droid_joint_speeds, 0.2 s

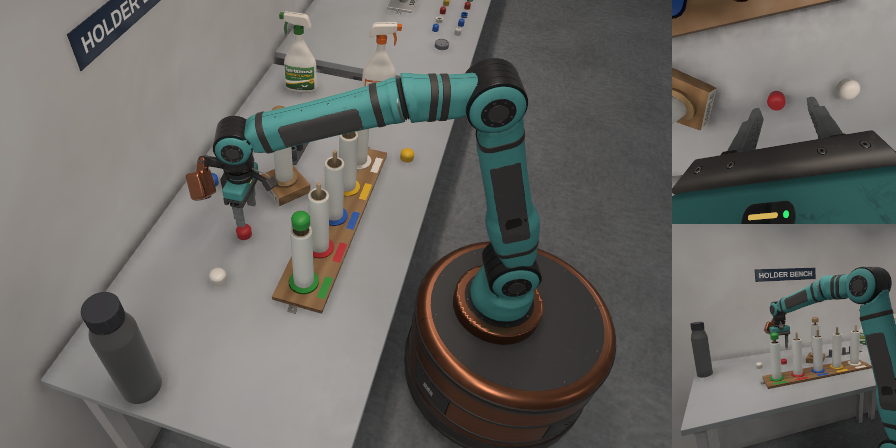R joints -15 12 94 0 74 16, 745 187 121, -1 0 -100, 1 100 0, 62. Base. Camera 304 1065 1145, 16 -65 -74, -97 -25 1

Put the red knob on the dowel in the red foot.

[0.11, 0.14, 0.06, 0.00, -0.20, -0.11, 0.43, 0.000, 0.000, 0.00]
